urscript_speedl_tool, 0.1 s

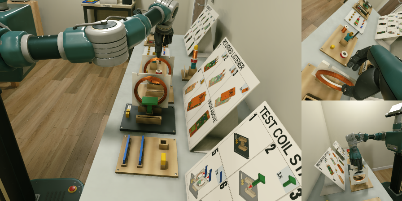R 48 337 947, -1 100 0, 4 0 100, 39, tips 15 20 125, 23 74 126, 7 74 126, -10 40 66, -21 39 59. Base. Camera 526, 2 52 85, 100 -4 0

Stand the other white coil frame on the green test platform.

speedl(in_tool([-0.012, -0.003, 0.050, 0.00, 0.00, 0.00]), a=5)
rq_move(180)
set_thumb([0.000, 0.020, 0.000])
set_index([0.000, -0.020, 0.000])
set_middle([0.000, -0.020, 0.000])
set_ring([0.000, 0.000, 0.000])
set_little([0.000, 0.000, 0.000])
set_base([0.000, 0.000, 0.00])
